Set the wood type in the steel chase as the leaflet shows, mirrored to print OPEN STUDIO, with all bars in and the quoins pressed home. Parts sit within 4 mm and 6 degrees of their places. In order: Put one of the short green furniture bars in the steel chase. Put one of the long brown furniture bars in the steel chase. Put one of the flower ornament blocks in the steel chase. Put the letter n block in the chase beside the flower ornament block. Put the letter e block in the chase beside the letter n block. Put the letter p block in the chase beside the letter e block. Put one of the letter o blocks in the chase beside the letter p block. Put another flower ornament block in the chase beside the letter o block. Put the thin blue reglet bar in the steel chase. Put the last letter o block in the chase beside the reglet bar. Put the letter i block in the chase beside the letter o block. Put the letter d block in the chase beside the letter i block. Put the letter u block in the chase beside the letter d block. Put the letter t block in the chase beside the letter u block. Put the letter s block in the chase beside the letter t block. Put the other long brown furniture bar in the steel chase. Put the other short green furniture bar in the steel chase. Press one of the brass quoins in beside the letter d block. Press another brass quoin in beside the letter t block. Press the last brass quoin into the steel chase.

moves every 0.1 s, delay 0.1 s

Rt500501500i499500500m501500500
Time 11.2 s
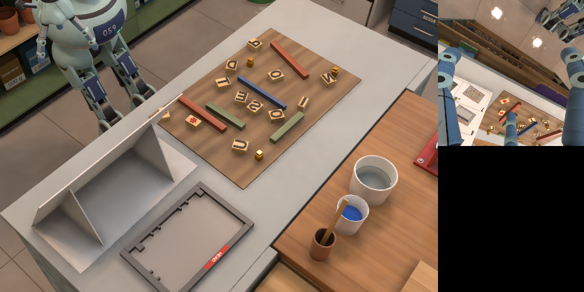C552 R397721514500600500561500579142t500418647i571541647m429541647e397621593

R514502498500501500500t500512500i490494500m510494500
R535504495500502500500
R551506493500504500500t500511499i491495499m509495499
R559507492500505500500t500507499i491495499m509495499
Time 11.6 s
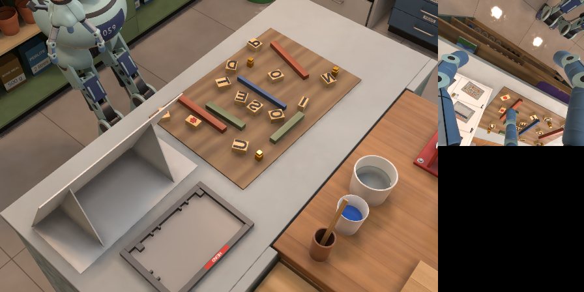C552 R407722513500600500563500578126t500429647i561535647m439535647e399621591

R562508492500506500500t500506500i490495500m510495500
R561508492500507499500t500505500i490494500m510494500
R560507492499508499500t500505500i489494500m511494500
R561507492499508499500t500507500i490494500m510494500
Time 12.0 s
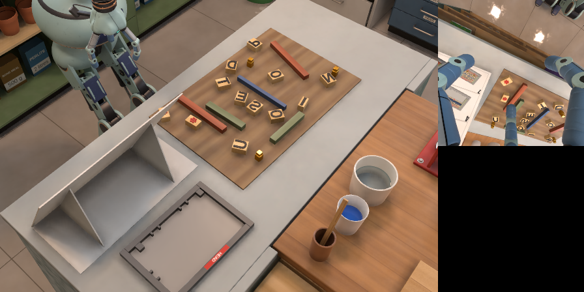C552 R434725510499600500570500571104t500437647i550529647m450529647e407625585

R560507492500507499500t500508500i490494500m510494500
R562508492500507499500t500509500i490494500m510494500
R561508492500507499500t500509500i490494500m510494500
R559508492500506499500t500509500i490494500m510494500
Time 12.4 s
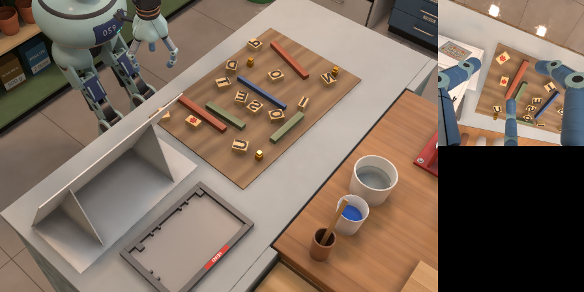C552 R461728507499600500578501563079t500446646i539522647m461522647e418633578

R553507492500505499500t500510500i490494500m510494500
R543506494499503499500t500512500i490494500m510494500
R527504496499502499500t500512500i496497500m504497500
R510501498t500512500i496497500m505497500
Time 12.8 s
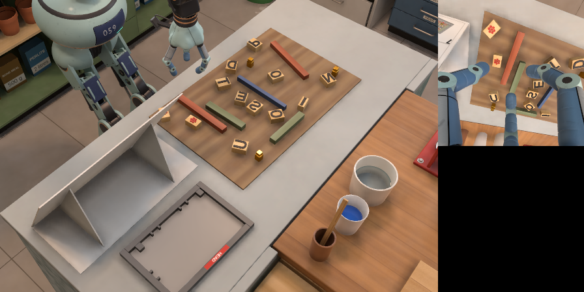C552 R482731505499600500581501558053t500459647i527516647m473516647e430644571

Rt500512500i497498500
Rt500504499i492496498m508496498
R500500500t500501500i499500500m501499500
Rt500506499i493496498m507496498
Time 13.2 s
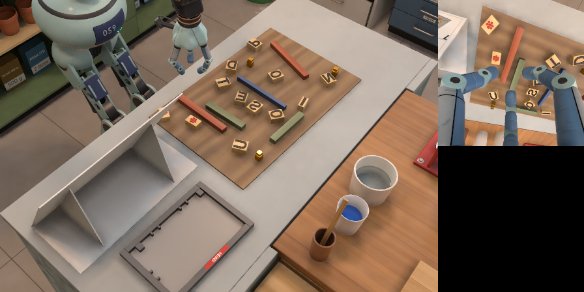C552 R483731504500600500582500558037t500471646i522513646m478513646e432646570

Rt500503501i502501501m498501501 B502498503
Rt500506498i492496497m507496497 B505493509
Rt500499501i503502501m497502501 B510485518
Rm497502501 B516478527
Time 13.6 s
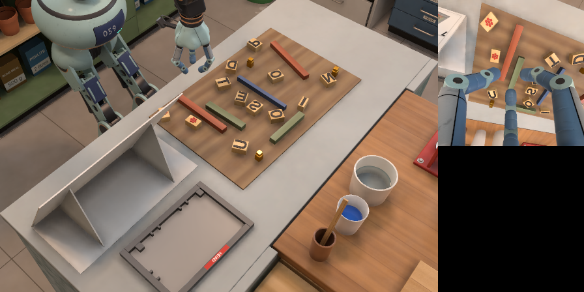C552 R485731504500600499581500559029t500475646i519511645m481511645e432646569

Rt500498501 B520473534
B523470539
B524469540
B523469539
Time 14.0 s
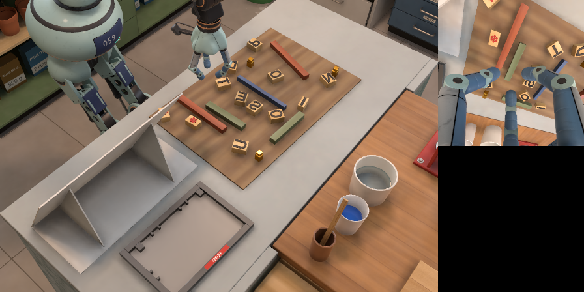C552 R497731499500600500574500567037t500473647i523513646m477513647e437645560

B522470538
B520474534
B516479527
B511485519
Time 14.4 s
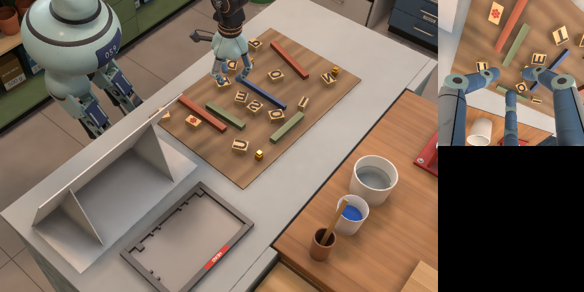C552 R510731495500600500566500575037t500473647i523513646m477513647e444646549

B505493510
hold
hold
hold
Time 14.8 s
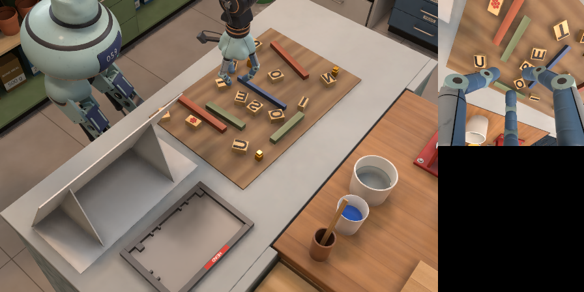C552 R513731496500600500564500577037t500473647i523513646m477513647e446646546

hold
R500504499
R499520501
R498538503
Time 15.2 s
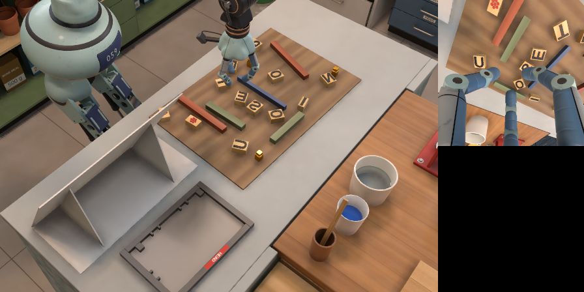C552 R513732496500600500564500577037t500473647i523513646m477513647e446646546

R497550503
R497553503
R497547503
R497536503
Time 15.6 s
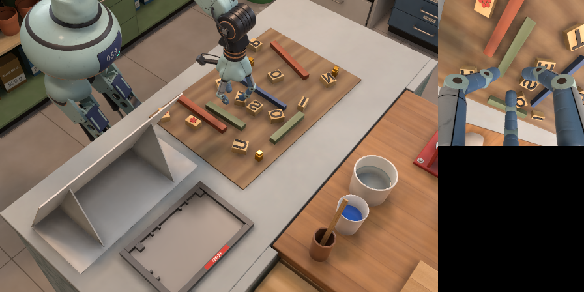C552 R512754497500600500564500577037t500473647i523513646m477513647e450651544

R498519502
hold
hold
hold
R500513500
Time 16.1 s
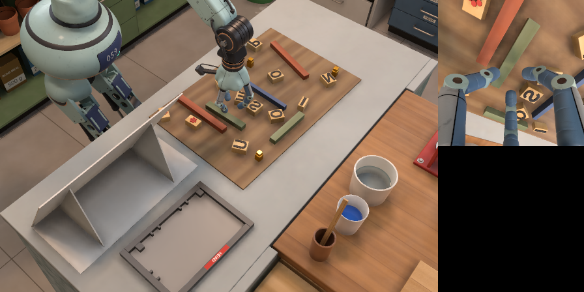C552 R511761498500600500564500577037t500473647i523513646m477513647e452654543

R499525500
R499526500501500500500
R499520500
R499511500
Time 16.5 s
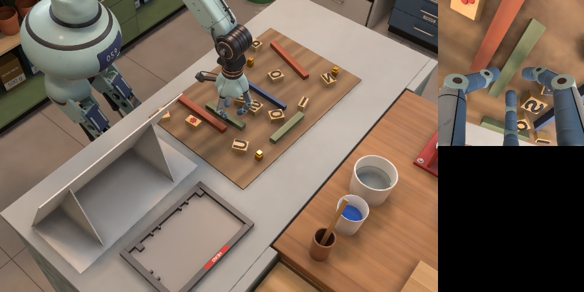C552 R511769498500600500564500577037t500473647i523513646m477513647e454658541

R500504500
hold
hold
Rt500509500i502501500m498501500
hold
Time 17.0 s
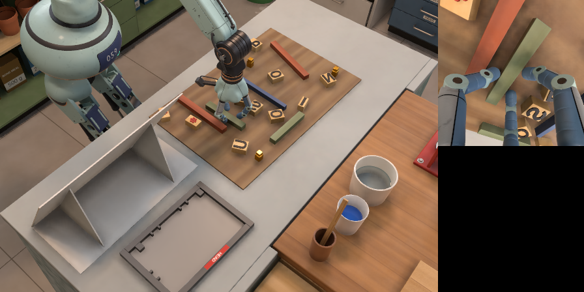C552 R511772497500600500564500577037t500474647i523513646m477513647e455659540

hold
Rt500507499
Rt500508499i501499500
Rt500510498i501498500m499498500
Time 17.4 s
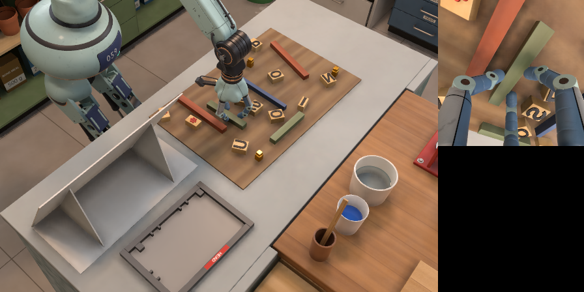C552 R511772497500600500564500577035t500481647i524515647m476515647e455659540

Rt500509497i501496500m499497500
Rt500509496i501494500m499495500
Rt500507495i501492500m499492499
hold
hold
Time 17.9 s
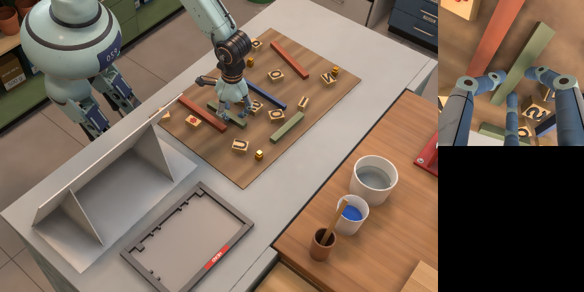C552 R511772497500600500564500577034t500483647i525516647m475516647e455659540

hold
R492480501500502500500
R482461503500506500500
R467458505499513500500
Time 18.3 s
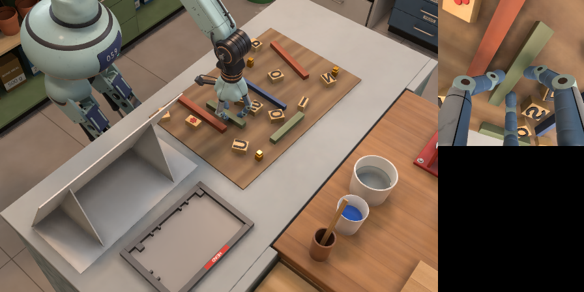C552 R510769498500600501565500576034t500482647i525514647m475514647e453657541

R455467507500519500500
R447472507500525500500
R443477507500528501500
R442480504500530501500
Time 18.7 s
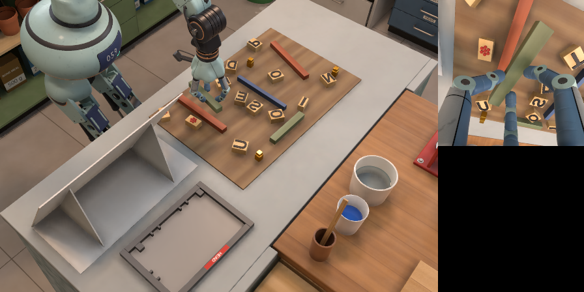C552 R492753500501600500583499556035t500482647i525514648m475514647e439639547

R443482500500532501500
R442482496501535501500
R442482492501537501500
R443481487500539501500
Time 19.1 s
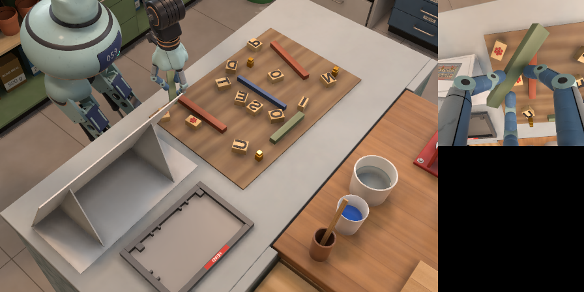C552 R466745500501600499599499511035t500482646i526514648m474514647e424628553

R445482484500540501500
R445482481500541501500
R446482479500542501500
R448483479500542501500
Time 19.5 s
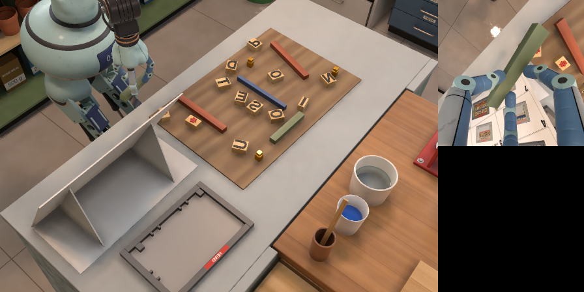C552 R442737493501600499588499453035t500482646i526514648m474514647e413623557

R448483480500543501500
R449483483500542501500
R448483484500542501500
R446483487500542501500
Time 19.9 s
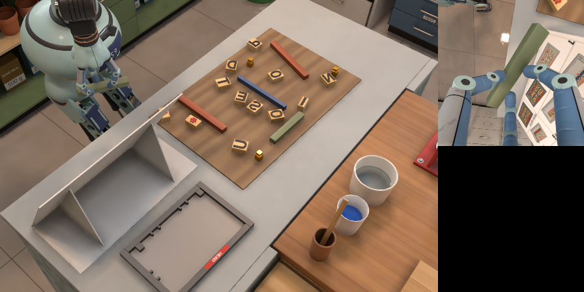C552 R420730485500600500543500410035t500482646i526514648m474514647e406621557

R447483491500541501500
R446483494500542501500
R445483495500542501500
R445483495500541501500
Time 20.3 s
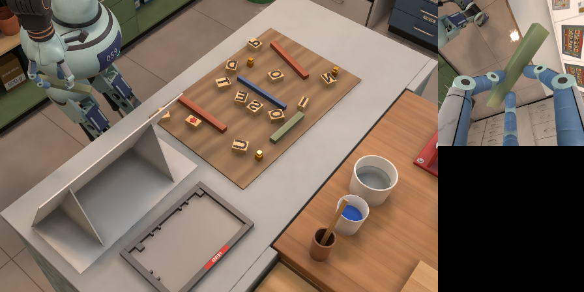C552 R396722480501600500481500402035t500482646i526514648m474514647e400620557

R445483494500541501500
R444482491500541501500
R444482487500541501500
R444482481500540501500
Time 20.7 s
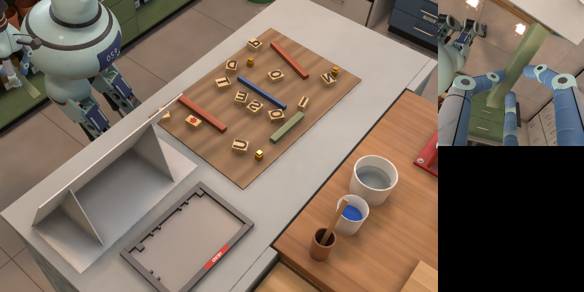C552 R372714477501600500427501431035t500482646i526514648m474514647e394620555

R447483476500538501500
R449483471500536501500
R450483468500534501500
R451484466500532501500
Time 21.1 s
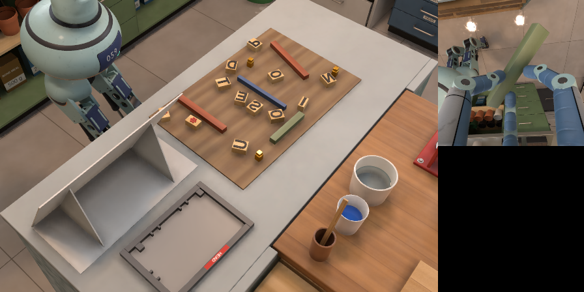C552 R349706467501600500401501483035t500483646i526514648m474514647e383625544

R452484465500530501500
R454484465500526501500
R458485466499522501500
R466489471499517500500
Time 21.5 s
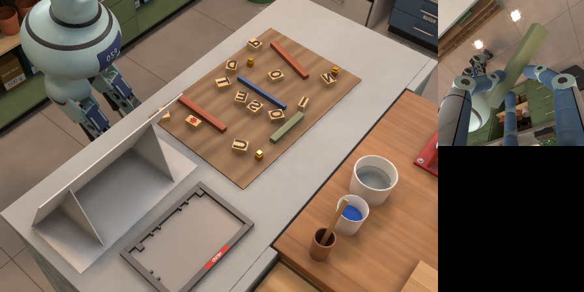C552 R328699452501600501404500528035t500483646i526514648m474514647e368638528

R476493479499511500500
R488496489500506501500
hold
hold
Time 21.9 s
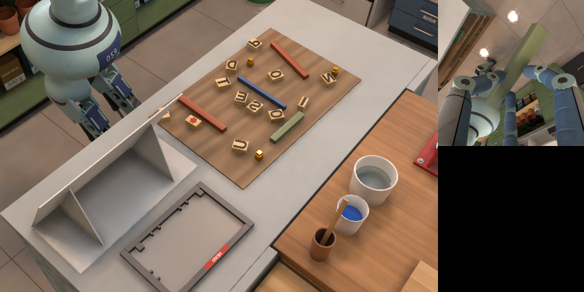C552 R317695443500600501411500546035t500483646i526514648m474514647e356655517

R501500499499499500500
hold
hold
hold
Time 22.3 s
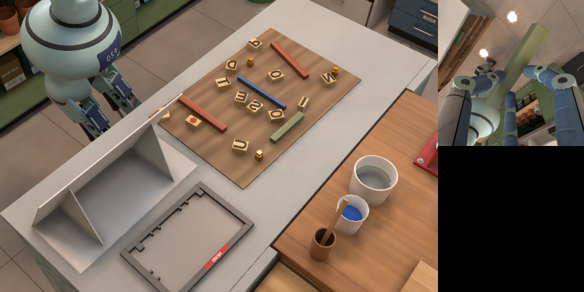C552 R317695443500600500411500546035t500483646i526514648m474514647e356655517

B499500504
B498498511
B496495519
B495493527
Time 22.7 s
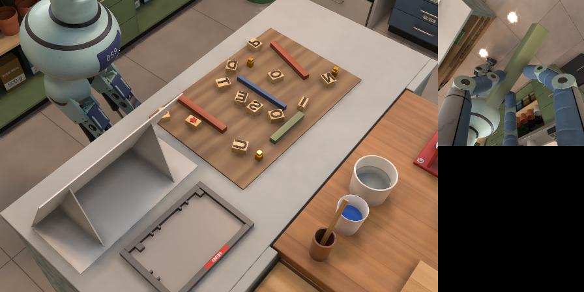C552 R320695441500600500410500544035t500483646i526514648m474514647e357655516

B493492535
B492490542
B491488549
B491487554
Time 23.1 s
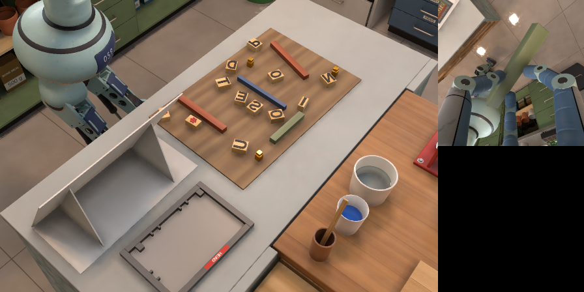C552 R332695431500600500406500533035t500483646i526514648m474514647e360655510

B489485561
B488484566
B488483571
B487482574
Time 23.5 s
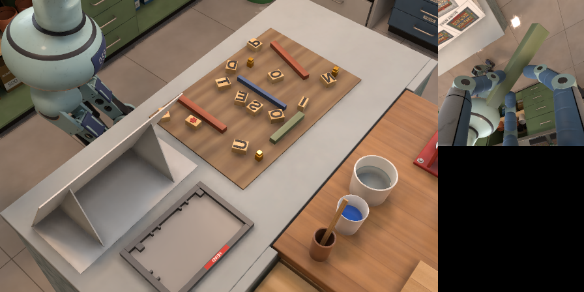C552 R355695417500600500401500515035t500483646i526514648m474514647e368655501

B486481578
B486481579
B486480581
B486480581
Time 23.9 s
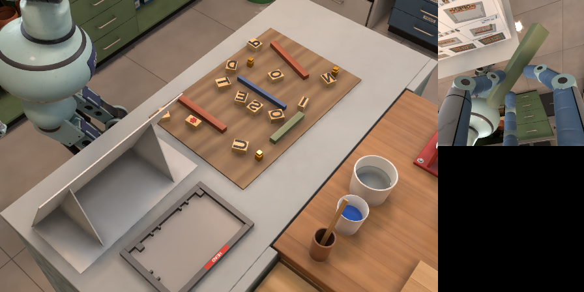C552 R387695406500600500400500491035t500483646i526514648m474514647e379655491

B486480583
B486480582
B486480580
B487481577
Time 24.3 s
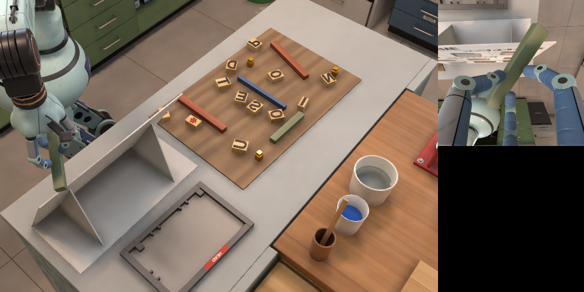C552 R423695404500600500406500466035t500483646i526514648m474514647e394655484

B487482575
B487483572
B488484566
B489485563
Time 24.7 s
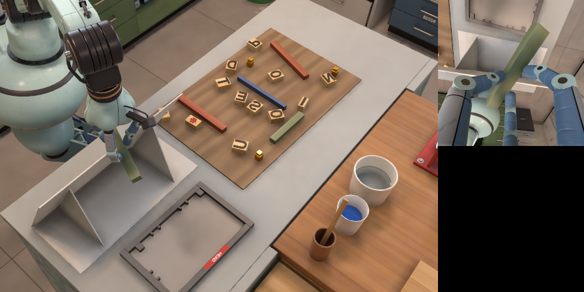C552 R454695409500600500416500446035t500483646i526514648m474514647e409655481

B490486557
B491488550
B493490542
B494492537
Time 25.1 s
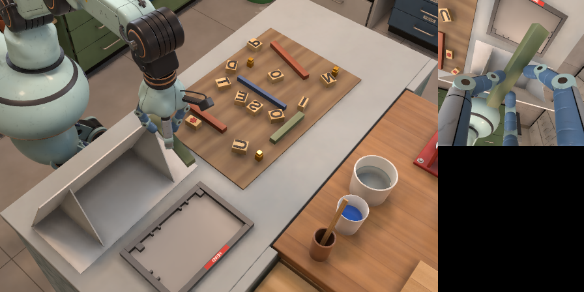C552 R477695418500600500426500433035t500483646i526514648m474514647e420655481

B495493529
B495495522
B497497514
hold
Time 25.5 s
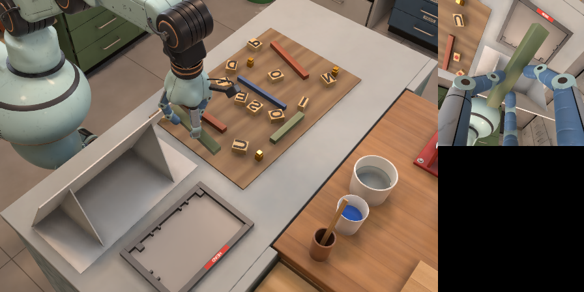C552 R487695423500600500432500427035t500483646i526514648m474514647e426655482

hold
hold
hold
hold
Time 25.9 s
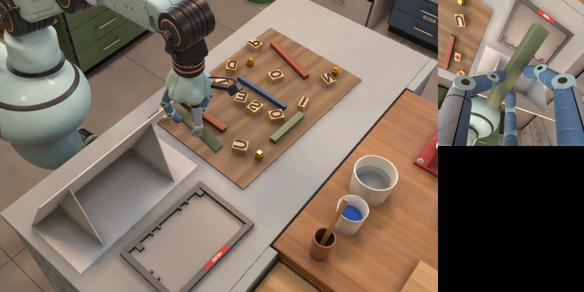C552 R487695424500600500432500427035t500483646i526514648m474514647e427655482

hold
hold
R503521498498500500500
R506543495497499500500
R508555495495498500500
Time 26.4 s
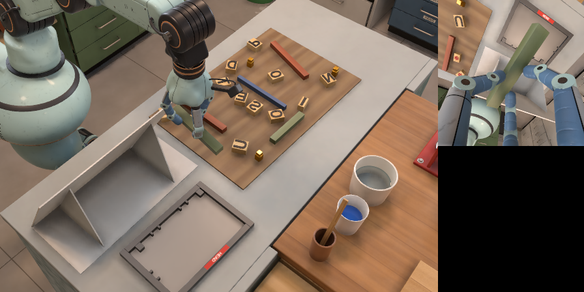C552 R488698423500600499432499427035t500483646i526514648m474514647e427654483

R508556494494498500500
R508558494493498499500
R508560494492498499500
R508559494492498499500
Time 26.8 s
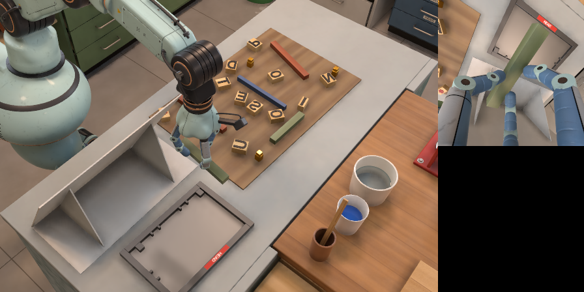C552 R492723421500600492434494425035t500483646i526514648m474514647e429654486

R508560494492498499500
R508559494493498499500
R507556495495498499500
R505548497497499499500
